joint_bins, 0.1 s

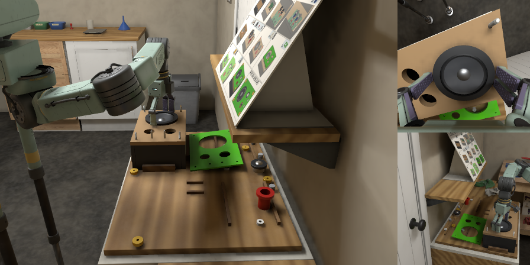R joints 39 107 -77 123 -69 92 -75, 572 169 124, 0 0 -100, 33 94 0, 120. Torso joints 618. Base. Camera 680 -913 590, 2 90 -44, 100 -2 0

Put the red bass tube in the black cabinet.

128 128 129 128 128 128 128 255 128 128 128 128
